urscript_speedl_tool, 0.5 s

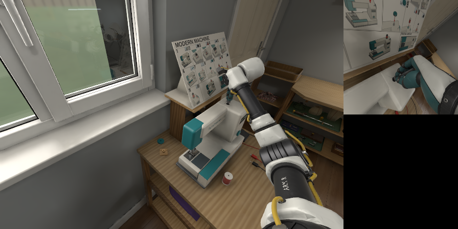R 301 388 654, -1 100 6, 26 -6 96, 0, tips 16 40 124, 24 53 125, 7 50 125, -10 40 64, -22 39 58. Base. Head -33 34. Camera 1415, 2 61 79, 100 -3 0

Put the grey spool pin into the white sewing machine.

speedl(in_tool([-0.001, -0.002, 0.013, 0.00, 0.00, 0.00]), a=5)
rq_move(255)
set_thumb([0.000, 0.000, 0.000])
set_index([0.000, 0.000, 0.000])
set_middle([0.000, 0.000, 0.000])
set_ring([0.000, 0.000, 0.000])
set_little([0.000, 0.000, 0.000])
set_base([0.000, 0.000, 0.000])
set_head([0.00, 0.00])
